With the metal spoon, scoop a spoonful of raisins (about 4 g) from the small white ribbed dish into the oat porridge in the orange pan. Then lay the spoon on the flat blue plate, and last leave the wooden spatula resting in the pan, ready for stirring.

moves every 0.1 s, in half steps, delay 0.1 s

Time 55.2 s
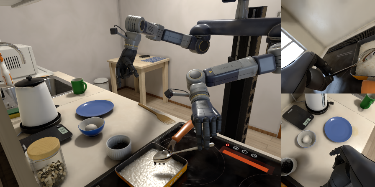C522 R483562438521580444431553550072t515488623i516606624m507543575r490540566l478539560e520520525 L541592362503590455513544589000t515461623i524450625m507450625r490457555l478458551e621539405

hold
hold
hold
hold
hold
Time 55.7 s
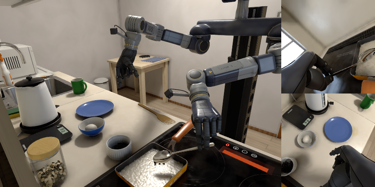C522 R483562438521580444431553550072t515488623i516606624m507543575r490540566l478539560e520520525 L541592362503590455513544589000t515461623i524450625m507450625r490457555l478458551e621539405

hold
hold
hold
hold
hold
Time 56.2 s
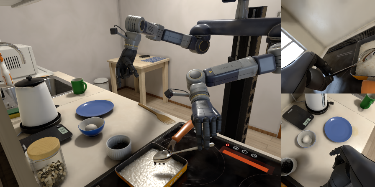C522 R483562438521580444431553550072t515488623i516606624m507543575r490540566l478539560e520520525 L541592362503590455513544589000t515461623i524450625m507450625r490457555l478458551e621539405

hold
hold
hold
hold
hold
